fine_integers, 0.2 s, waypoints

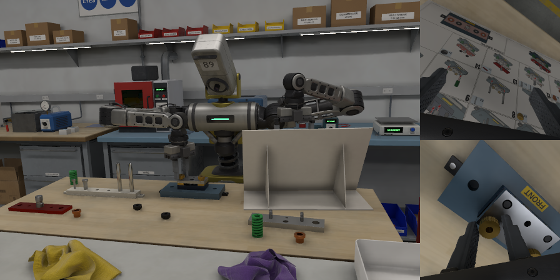R 309 -117 78, 0 0 -100, -80 60 0, 31. L 270 300 207, 0 0 -100, -33 95 0, 110. Base. Camera 1576 312 467, -95 -23 -19, -23 97 -4
30863,-11723,7816,-14015,28106,46,3144,27012,30033,20694,-5197,30959,63,11000,0,0,0

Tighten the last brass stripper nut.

30890,-11741,7819,-18018,25730,48,44,27030,30030,20709,-5200,30961,61,11000,2,-7,-3
